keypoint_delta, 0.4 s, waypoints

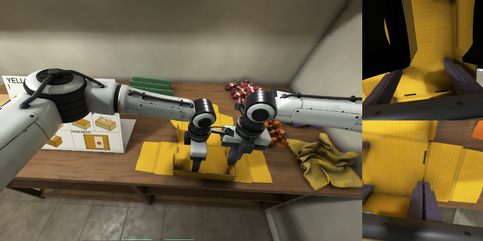R 187 484 223, -1 100 -7, 99 0 -11, 3. L 55 516 251, 0 100 0, -7 0 -100, 90. Base. Head 0 49. Camera 535, 0 75 66, 100 0 0

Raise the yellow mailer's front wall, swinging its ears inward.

R499502499496501503505501502 L489426528508499506487502486 B500500500 E501500
